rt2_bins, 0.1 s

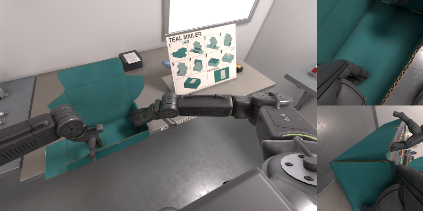R 499 -113 32, 58 -2 -81, -3 100 -4, 15, tips 11 28 103, 17 56 105, 3 55 104, -10 53 101, -23 52 92. L 424 86 40, -51 8 -85, -83 20 52, 81, tips 14 6 103, 18 -89 104, 3 -90 105, -10 -90 102, -23 -87 86. Base. Camera 117 -32 571, 60 -27 -75, -41 -91 0

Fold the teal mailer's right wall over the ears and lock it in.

0 127 128 126 128 128 128 254 128 128 128 128 128 128 128 128 128 128 128 128 128 128 128 128 128 128 128 128 128 0 128 128 128 128 128 128 128 128 128 128 128 128 128 128 128 128 128 128
